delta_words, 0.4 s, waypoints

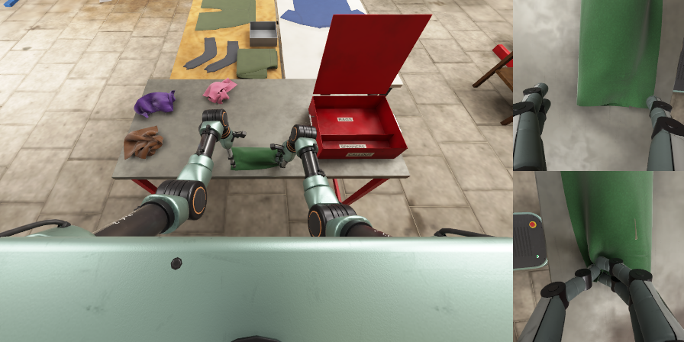R 106 756 433, -24 96 12, 3 -11 99, 0, tips 0 -7 146, 12 4 147, -12 6 147. L -102 736 479, 17 98 10, 1 10 -99, 126, tips 0 75 146, 12 -74 147, -12 -74 147. Base. Head 0 63. Camera 1637, 0 89 45, 100 0 0

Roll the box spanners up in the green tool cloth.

R right 1 down 2 near 1 tipaway 0t500526484i500478488m500479489 L down 12 tipaway 0i500500499m500500500 B500500500 E500500
